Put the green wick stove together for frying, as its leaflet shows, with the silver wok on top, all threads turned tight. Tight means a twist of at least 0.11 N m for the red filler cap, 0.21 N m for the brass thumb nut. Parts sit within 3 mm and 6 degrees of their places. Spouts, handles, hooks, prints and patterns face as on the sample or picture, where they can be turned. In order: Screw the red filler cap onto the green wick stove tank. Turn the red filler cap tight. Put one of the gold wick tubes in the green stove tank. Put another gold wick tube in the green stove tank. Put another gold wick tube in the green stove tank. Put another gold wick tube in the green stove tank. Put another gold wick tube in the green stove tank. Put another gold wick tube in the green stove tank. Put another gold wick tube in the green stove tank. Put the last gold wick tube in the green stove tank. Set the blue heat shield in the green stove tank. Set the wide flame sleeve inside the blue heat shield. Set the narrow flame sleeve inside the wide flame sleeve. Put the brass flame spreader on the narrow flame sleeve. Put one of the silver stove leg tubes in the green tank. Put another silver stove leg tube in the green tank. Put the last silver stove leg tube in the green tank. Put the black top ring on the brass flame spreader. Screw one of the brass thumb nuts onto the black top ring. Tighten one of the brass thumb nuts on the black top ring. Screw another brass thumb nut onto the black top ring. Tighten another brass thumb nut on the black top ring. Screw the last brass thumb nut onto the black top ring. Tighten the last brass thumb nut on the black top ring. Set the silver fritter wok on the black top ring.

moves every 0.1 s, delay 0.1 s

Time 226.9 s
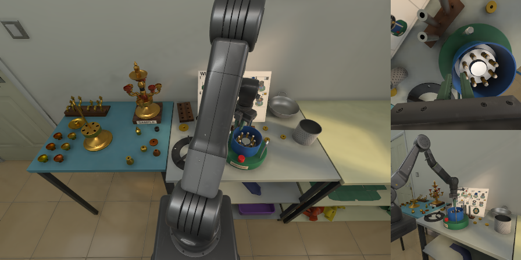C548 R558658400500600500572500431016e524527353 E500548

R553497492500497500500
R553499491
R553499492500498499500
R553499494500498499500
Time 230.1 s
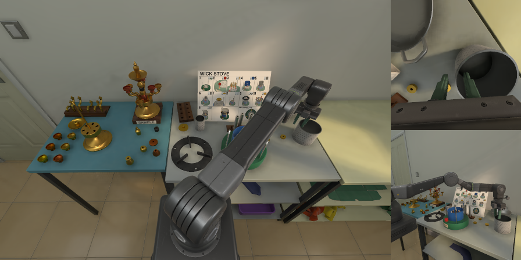C548 R645676420500600500581500441030e573594366 E500548

hold
hold
hold
hold
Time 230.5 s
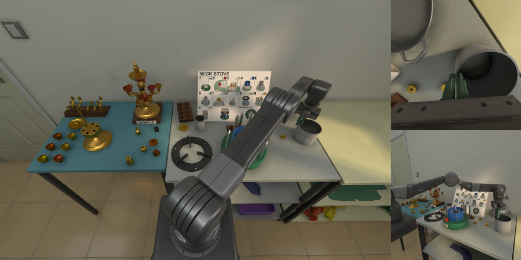C548 R645676420500600500581500441003e573594366 E500548

R498497498
R495491498
R491484497
R481476495
R473472492500500499500
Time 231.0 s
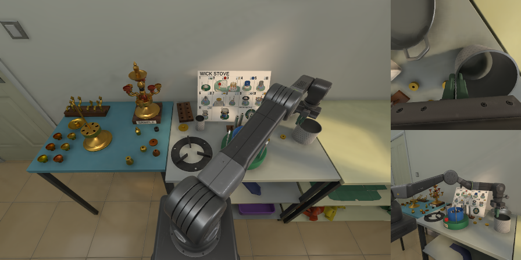C548 R643673420499600500581500441003e572589366 E500548

R472473492
R476479492
R483485494
R489489497
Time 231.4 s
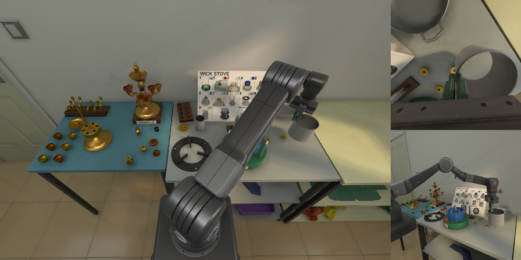C548 R633663417500600500581500441003e565568363 E500548

hold
R498497499
R499499498
hold
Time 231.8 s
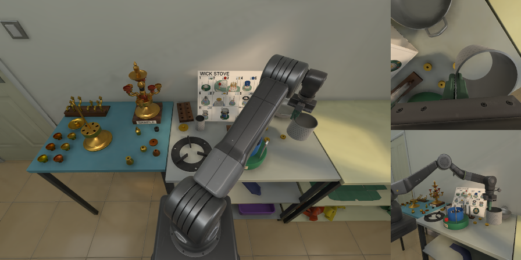C548 R630660416500600500581500441003e564565362 E500548

R497498498
R489494497
R479488494
R467481491
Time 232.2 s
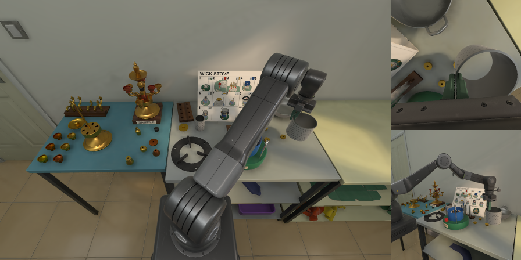C548 R628660416500600500581500441003e562562362 E500548

R457477488
R452476487
R452476486
R452475486
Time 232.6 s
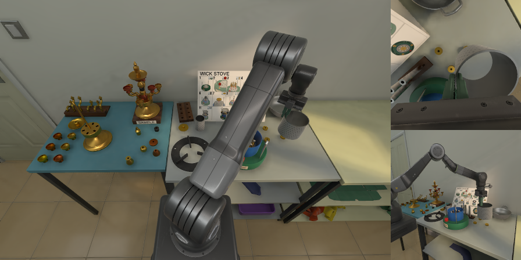C548 R611651412501600500581500441003e552546357 E500548

R452475486
R452476487
R451476487
R450478486500501500500
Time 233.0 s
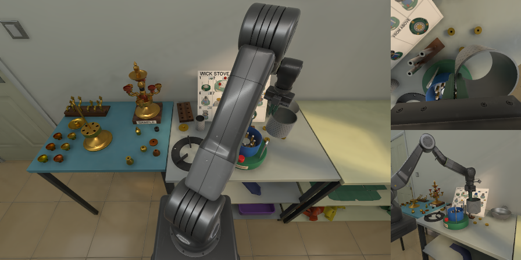C548 R591641406501600500581500441003e538530350 E500548

R450481486
R450486486
R450492486
R457501488
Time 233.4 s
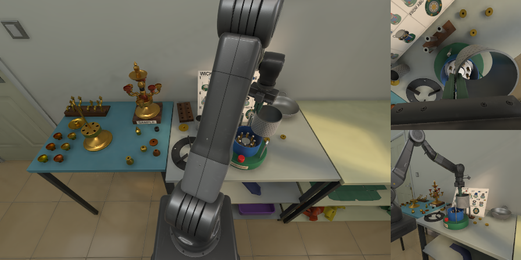C548 R569634400501600500580500440003e524519340 E500548

R466507490
R481511494
R493511498
R499507499
